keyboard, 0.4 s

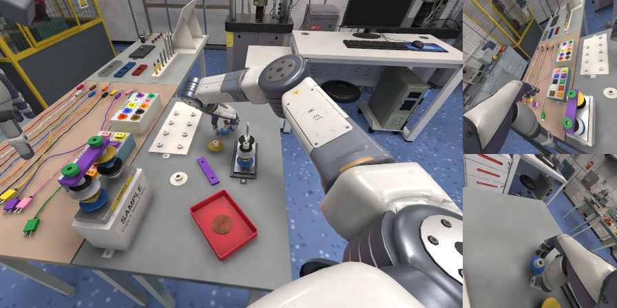R -26 515 661, 1 100 1, 88 -2 48, 46, tips 15 16 125, 24 77 126, 7 77 125, -10 40 62, -22 39 57. L -327 210 267, 0 100 0, 58 0 -81, 96, tips 15 12 123, 21 -106 124, 4 -106 125, -13 -107 122, -28 -104 102. Base. Head -36 45. Camera 538, 0 70 71, 100 0 0

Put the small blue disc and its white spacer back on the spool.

R> a2 r10 w1 ring 0 0 2
